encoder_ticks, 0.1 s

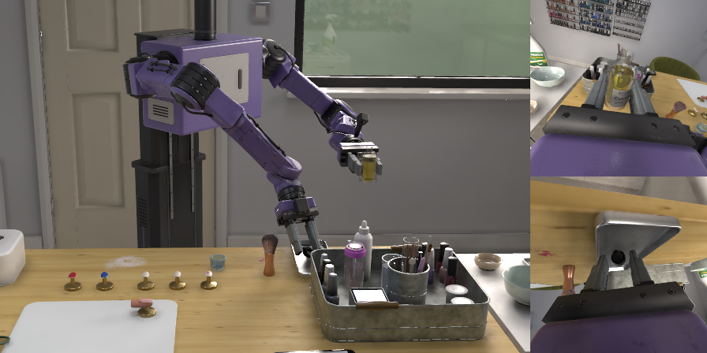R joints 99 19 42 99 25 74 -72, 570 -160 777, 61 -28 -74, 41 91 0, 38. L joints 46 30 118 96 -9 22 51, 643 -21 965, 78 -62 -9, -63 -78 0, 41. Torso joints 729. Camera 1590 -1496 1483, -63 72 -30, 75 66 2
3177,2266,2529,3173,2328,2894,1227,38,2571,2392,3390,3144,1947,2301,2629,41,729

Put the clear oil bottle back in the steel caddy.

3227,2279,2536,3218,2353,2913,1208,38,2570,2392,3391,3146,1946,2301,2630,31,729
